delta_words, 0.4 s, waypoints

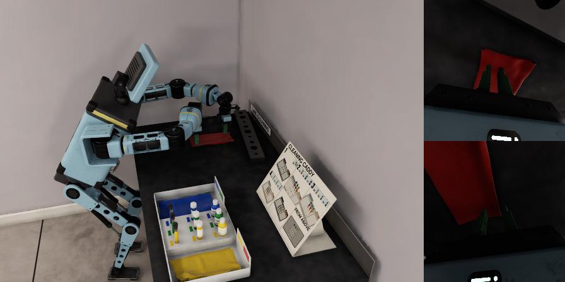R -110 1180 1911, 0 100 1, 24 1 -97, 31. L 55 1183 2025, -1 100 0, 26 0 -97, 15. Base. Camera 1216, -1 53 85, 100 2 0

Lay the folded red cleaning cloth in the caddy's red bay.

R right 0 L right 12 up 2 near 71 cw 2 open 9 B500500500
